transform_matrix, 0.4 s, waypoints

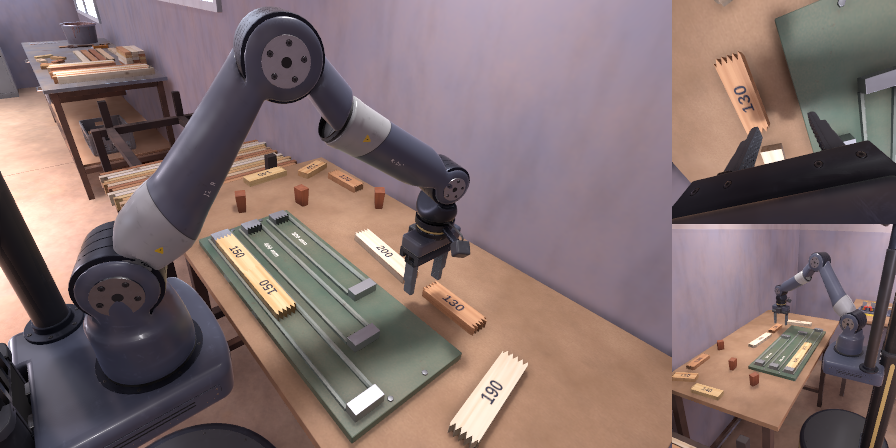R 544 -161 81, 0 0 -100, -100 2 0, 68. Base. Camera 41 -514 590, 52 66 -54, 80 -60 2
matrix: -0.024 -1.000 0.003 0.544 -1.000 0.024 -0.003 -0.161 0.003 -0.003 -1.000 0.081; gripper: 0.068
base: 0.000 0.000 0.000

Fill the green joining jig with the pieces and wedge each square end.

matrix: -0.034 -0.999 0.004 0.597 -0.999 0.034 -0.008 -0.207 0.007 -0.005 -1.000 0.081
